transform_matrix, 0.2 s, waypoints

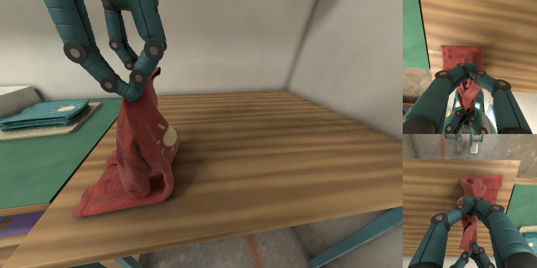R 372 62 211, 0 0 -100, -11 99 0, 0, tips 0 -4 146, 12 -3 145, -12 5 148. L 504 75 214, 0 1 -100, 11 -99 -1, 0, tips 0 6 145, 12 5 143, -12 -7 147. Base. Head -6 34. Camera 196 -9 256, 82 -8 -57, -10 -100 0
right matrix: -0.994 -0.113 -0.001 0.372 -0.113 0.994 -0.003 0.062 0.001 -0.003 -1.000 0.211; gripper: 0.000; thumb: 0.000 -0.004 0.146; index: 0.012 -0.003 0.145; middle: -0.012 0.005 0.148
left matrix: 0.994 0.112 -0.004 0.504 0.112 -0.994 0.007 0.075 -0.003 -0.007 -1.000 0.214; gripper: 0.000; thumb: 0.000 0.006 0.145; index: 0.012 0.005 0.143; middle: -0.012 -0.007 0.147
base: 0.000 0.000 0.000
head: -0.099 0.601

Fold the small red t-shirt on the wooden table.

right matrix: -0.995 -0.101 -0.001 0.364 -0.101 0.995 -0.003 0.083 0.001 -0.003 -1.000 0.191; thumb: 0.000 0.022 0.128; index: 0.012 -0.020 0.135; middle: -0.012 -0.021 0.134
left matrix: 0.991 0.136 -0.006 0.496 0.136 -0.991 0.008 0.096 -0.005 -0.008 -1.000 0.194; thumb: 0.000 -0.020 0.129; index: 0.012 0.017 0.136; middle: -0.012 0.017 0.134
